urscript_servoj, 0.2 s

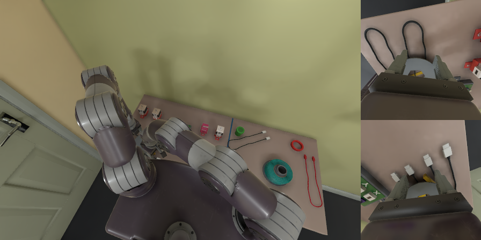R joints -67 75 14 62 0 30 -6, 249 247 25, 0 -1 -100, -95 30 0, 68. L joints 40 43 50 83 -2 3 -148, 302 397 37, 0 0 -100, 94 -33 0, 68. Torso joints 835. Base. Camera 5 24 894, 48 15 -86, 30 -95 0
servoj([-1.1615, 1.3026, 0.2506, 1.0775, -0.0034, 0.5201, -0.0990]) # right
rq_move(71) # right
servoj([0.7063, 0.7551, 0.8718, 1.4566, -0.0270, 0.0506, -2.5905]) # left
rq_move(71) # left
set_torso([0.835])
set_base([0.000, 0.000, 0.0000])

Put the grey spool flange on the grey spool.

servoj([-1.1646, 1.3097, 0.2449, 1.0676, -0.0015, 0.5299, -0.0627]) # right
servoj([0.7109, 0.7974, 0.8537, 1.4232, -0.0096, 0.0610, -2.6387]) # left
set_base([0.000, 0.000, 0.0002])
